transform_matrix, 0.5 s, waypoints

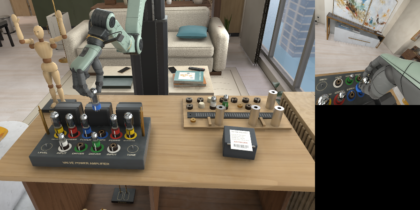R 732 -120 271, 9 10 -99, 76 -64 0, 21, tips 20 36 148, 31 75 150, 7 75 150, -13 51 68. Base. Camera 1511 185 703, -84 -7 -53, -6 100 -4
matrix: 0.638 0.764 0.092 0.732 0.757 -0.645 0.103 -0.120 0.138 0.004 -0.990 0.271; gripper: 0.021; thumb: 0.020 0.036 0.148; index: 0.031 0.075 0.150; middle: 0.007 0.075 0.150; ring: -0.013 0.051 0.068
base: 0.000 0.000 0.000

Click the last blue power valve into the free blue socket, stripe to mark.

matrix: 0.638 0.764 0.092 0.732 0.757 -0.645 0.103 -0.120 0.138 0.004 -0.990 0.211; gripper: 0.006; thumb: 0.024 0.073 0.132; index: 0.028 0.055 0.142; middle: 0.007 0.057 0.141; ring: -0.013 0.052 0.068
